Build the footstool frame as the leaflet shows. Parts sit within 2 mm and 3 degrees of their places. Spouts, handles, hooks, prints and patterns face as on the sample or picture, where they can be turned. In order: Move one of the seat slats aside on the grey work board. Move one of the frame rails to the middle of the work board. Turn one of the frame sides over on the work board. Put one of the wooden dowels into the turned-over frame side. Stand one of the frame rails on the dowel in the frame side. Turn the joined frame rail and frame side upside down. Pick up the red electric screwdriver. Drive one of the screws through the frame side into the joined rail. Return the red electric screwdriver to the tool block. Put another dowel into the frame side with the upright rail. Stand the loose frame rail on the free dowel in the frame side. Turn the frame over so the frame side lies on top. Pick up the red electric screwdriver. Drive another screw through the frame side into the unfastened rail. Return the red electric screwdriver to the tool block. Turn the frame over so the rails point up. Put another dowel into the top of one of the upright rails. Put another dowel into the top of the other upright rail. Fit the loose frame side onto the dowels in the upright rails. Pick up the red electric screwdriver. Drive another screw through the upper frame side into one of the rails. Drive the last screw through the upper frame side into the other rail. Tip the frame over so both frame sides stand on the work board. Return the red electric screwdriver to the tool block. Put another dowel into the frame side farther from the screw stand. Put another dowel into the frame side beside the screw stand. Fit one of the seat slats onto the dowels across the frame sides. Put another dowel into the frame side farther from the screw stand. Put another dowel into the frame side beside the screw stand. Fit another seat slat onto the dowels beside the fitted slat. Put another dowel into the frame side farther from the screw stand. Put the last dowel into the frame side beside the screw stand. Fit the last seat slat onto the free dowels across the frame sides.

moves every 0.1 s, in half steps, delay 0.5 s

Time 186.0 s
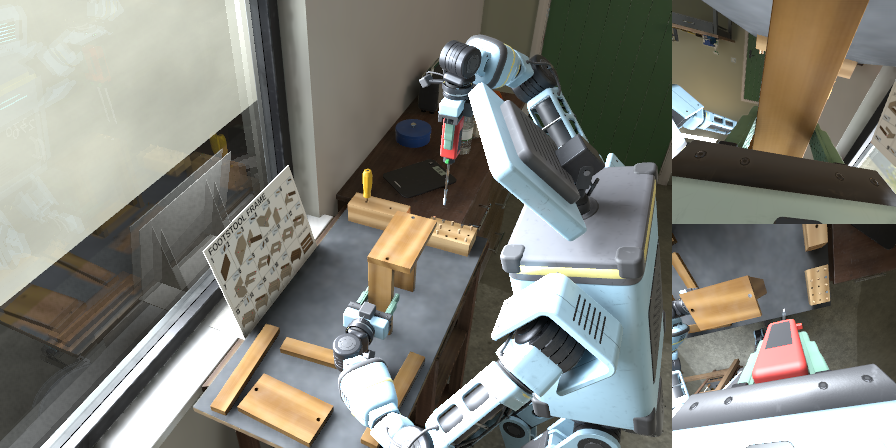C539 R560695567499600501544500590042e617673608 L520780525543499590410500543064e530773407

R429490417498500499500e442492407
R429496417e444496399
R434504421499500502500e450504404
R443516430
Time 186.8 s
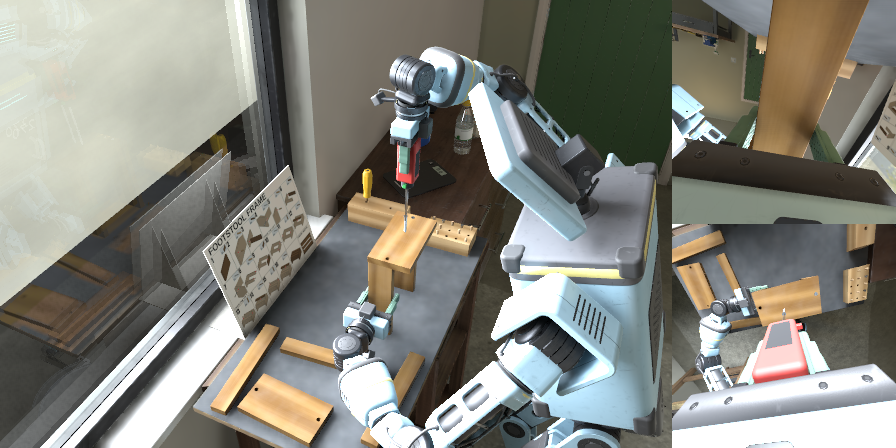C539 R531688531500600500544500590042e588665572 L520780525543499590410500543064e530773407

hold
R500498500
hold
hold
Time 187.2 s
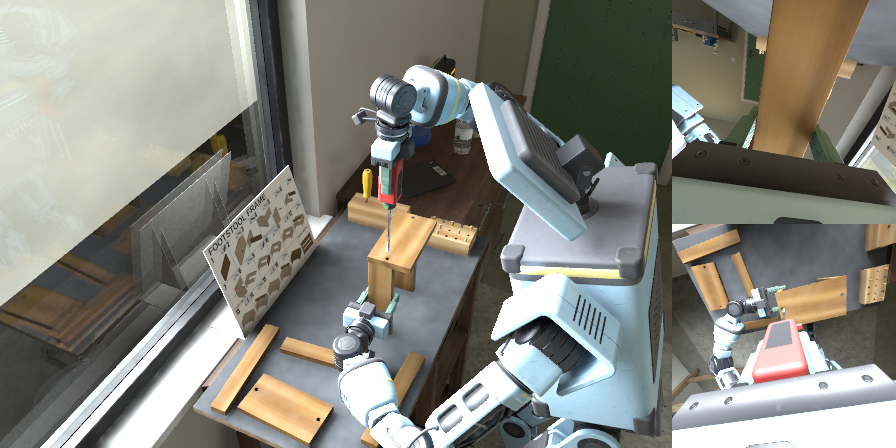C539 R521693519499600500544501590042e581668559 L520780525543499590410500543064e530773407

hold
hold
hold
R503502499
R503506497
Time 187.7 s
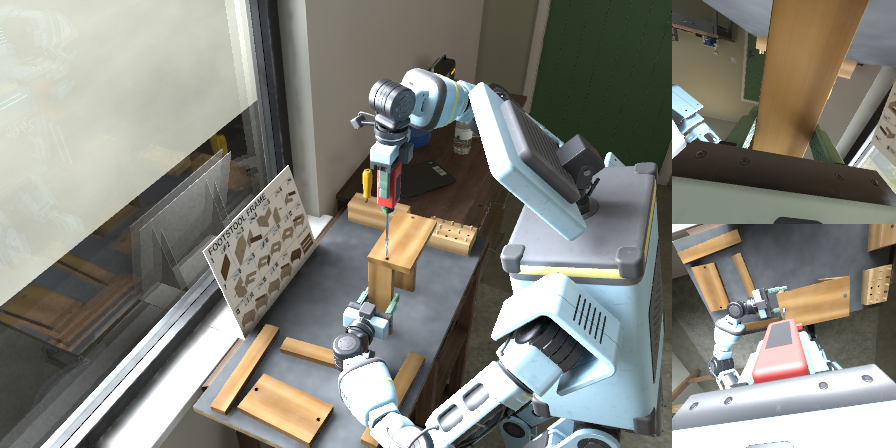C539 R521694518499600500544501590042e580669559 L520780525543499590410500543064e530773407

R503512497
R503518499
R500522500499500497500
R497524501
R498524499
R500522500
R500522500e499504508
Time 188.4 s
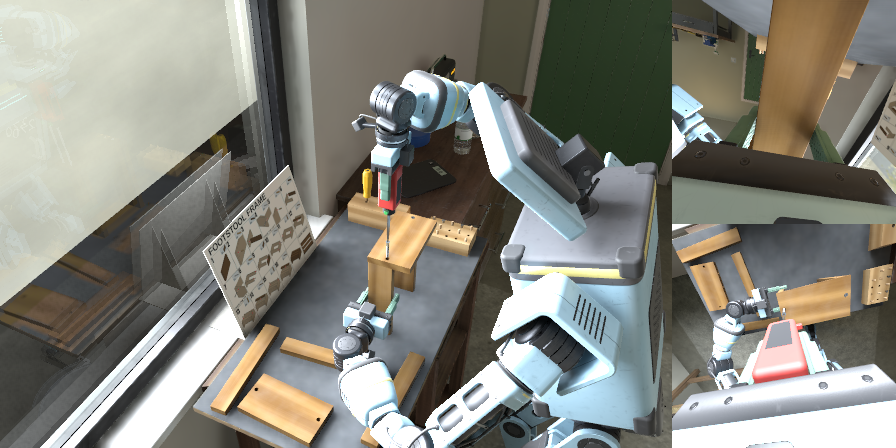C539 R521696518499600500544501590042e580669560 L520780525543499590410500543064e530773407

R499526502e499504508
R497528501
hold
hold
